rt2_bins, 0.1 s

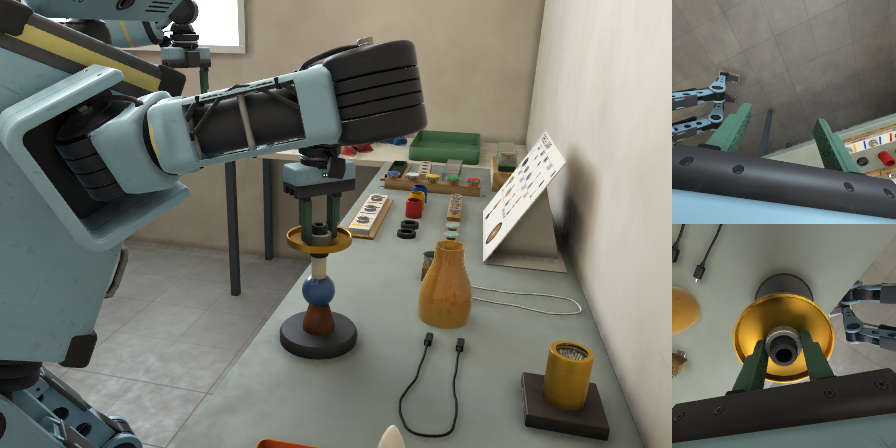R 383 -225 204, 0 0 -100, -100 7 0, 39. L 426 431 361, 1 0 -100, 100 8 1, 74. Base. Camera -113 -948 529, 56 76 -33, 81 -59 2

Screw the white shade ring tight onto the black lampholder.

0 128 128 128 128 128 128 255 128 128 128 128 128 128 83 128 128 128
